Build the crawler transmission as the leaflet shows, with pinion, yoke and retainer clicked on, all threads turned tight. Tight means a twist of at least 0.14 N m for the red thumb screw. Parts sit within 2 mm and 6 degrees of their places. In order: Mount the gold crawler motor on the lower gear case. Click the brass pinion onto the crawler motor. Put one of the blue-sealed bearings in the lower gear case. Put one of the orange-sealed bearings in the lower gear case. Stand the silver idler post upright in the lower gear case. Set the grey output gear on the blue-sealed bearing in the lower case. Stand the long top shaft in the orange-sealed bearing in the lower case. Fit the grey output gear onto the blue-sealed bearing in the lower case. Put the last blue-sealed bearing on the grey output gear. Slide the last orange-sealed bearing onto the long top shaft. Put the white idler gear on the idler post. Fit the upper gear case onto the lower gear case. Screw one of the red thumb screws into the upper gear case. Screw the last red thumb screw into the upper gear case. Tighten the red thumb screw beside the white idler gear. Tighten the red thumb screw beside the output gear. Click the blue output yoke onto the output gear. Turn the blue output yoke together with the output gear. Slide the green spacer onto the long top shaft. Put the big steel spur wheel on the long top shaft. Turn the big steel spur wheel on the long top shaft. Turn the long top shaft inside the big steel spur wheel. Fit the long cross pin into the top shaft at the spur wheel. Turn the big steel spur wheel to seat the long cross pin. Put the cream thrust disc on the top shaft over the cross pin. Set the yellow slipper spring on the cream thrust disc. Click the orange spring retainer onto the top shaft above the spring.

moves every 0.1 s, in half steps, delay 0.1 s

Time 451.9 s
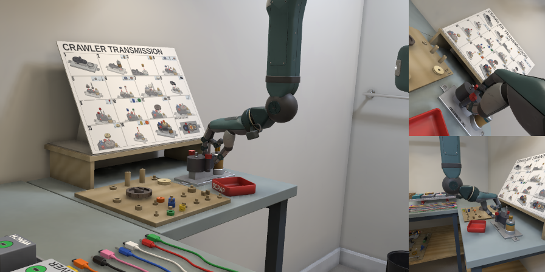C509 R510559561473592530421461547009t516531624i515566626m507543574e555433531

R469480505500498500500i500497499
R474492485500494500500i500501500
R480498475500494500500
R485502472500494500500
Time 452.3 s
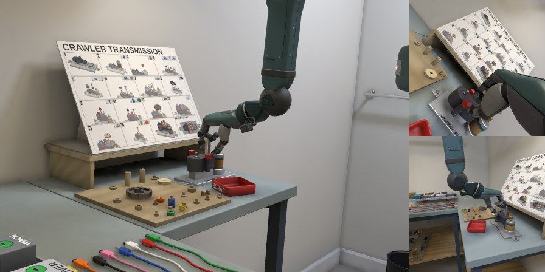C509 R505556562472592529420461545011t508527624i515562625m507543574e554431529

R504512470t512506500
R523524472t516509500
R528520492498502501500t512509499
R526508515498506501500t501502500
